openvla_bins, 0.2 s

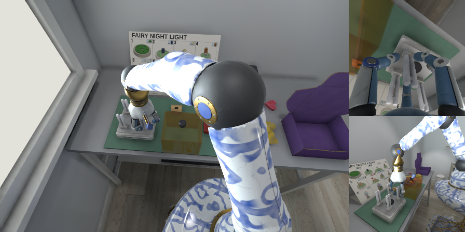R -121 30 704, -3 55 84, -100 -9 3, 34, tips 0 -25 146, 22 12 146, -22 12 147. Camera 699, 0 -56 -83

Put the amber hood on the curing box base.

134 109 98 128 128 128 62 128 128 128 128 128 128 128 128 128
